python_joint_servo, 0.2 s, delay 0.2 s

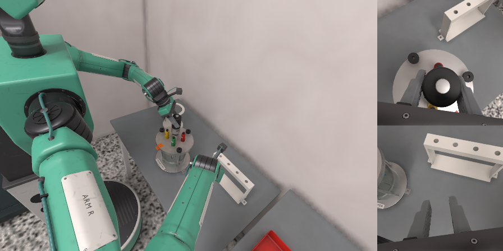R joints 101 91 -119 125 -107 40 9, 494 -404 273, 50 28 -82, 49 -87 0, 28. L joints 64 14 -77 114 -139 84 51, 509 -114 304, 43 -37 -82, -66 -75 0, 45. Torso joints 734. Base. Camera 132 -666 895, 47 57 -67, 83 -54 12
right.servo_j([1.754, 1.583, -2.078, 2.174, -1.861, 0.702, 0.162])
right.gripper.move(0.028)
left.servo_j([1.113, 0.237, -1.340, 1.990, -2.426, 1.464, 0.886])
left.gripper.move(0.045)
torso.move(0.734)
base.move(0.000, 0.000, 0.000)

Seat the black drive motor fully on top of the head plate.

left.servo_j([1.092, 0.244, -1.356, 1.984, -2.452, 1.442, 0.884])
left.gripper.move(0.032)
